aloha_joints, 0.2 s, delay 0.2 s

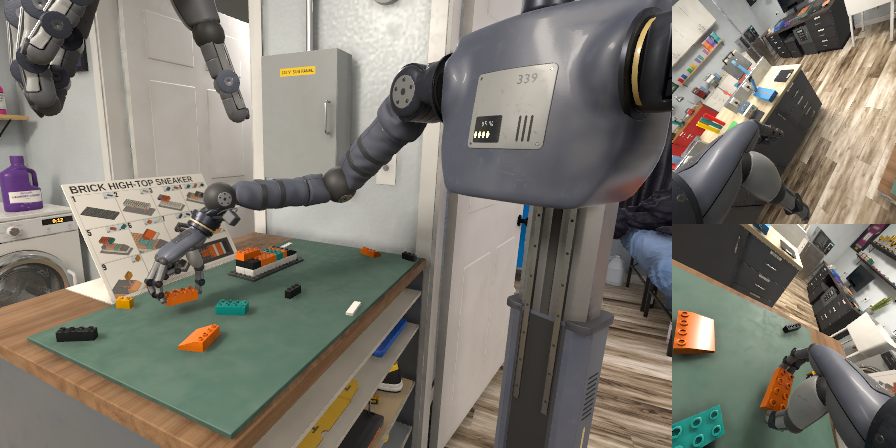R joints 1 52 -2 89 56 -52 -8, 509 -474 51, 1 0 -100, 99 11 1, 59, tips 15 7 124, 24 82 125, 7 82 125, -10 40 60, -21 40 55. L joints 88 21 -65 91 54 -98 60, 608 53 397, 0 0 -100, -100 0 0, 96, tips 15 12 123, 21 -106 124, 4 -106 125, -13 -107 122, -28 -104 102. Torso joints 828. Base. Camera 651 352 371, -54 -82 -21, -84 54 2
[1.539, 0.369, -1.141, 1.594, 0.944, -1.705, 1.043, 1.00, 0.015, 0.012, 0.123, 0.021, -0.106, 0.124, 0.004, -0.106, 0.125, -0.013, -0.107, 0.122, -0.028, -0.104, 0.102, 0.018, 0.900, -0.028, 1.548, 0.979, -0.899, -0.136, 0.62, 0.015, 0.007, 0.124, 0.024, 0.082, 0.125, 0.007, 0.082, 0.125, -0.010, 0.040, 0.060, -0.021, 0.040, 0.055, 0.828, 0.000, 0.000, 0.000]

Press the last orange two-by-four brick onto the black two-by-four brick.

[1.538, 0.370, -1.141, 1.594, 0.943, -1.703, 1.043, 1.00, 0.015, 0.012, 0.123, 0.021, -0.106, 0.124, 0.004, -0.106, 0.125, -0.013, -0.107, 0.122, -0.028, -0.104, 0.102, -0.448, 1.001, 0.377, 1.689, 1.280, -0.868, -0.438, 0.47, 0.015, 0.011, 0.124, 0.024, 0.080, 0.125, 0.007, 0.080, 0.125, -0.010, 0.041, 0.061, -0.021, 0.040, 0.054, 0.829, 0.000, 0.000, 0.000]
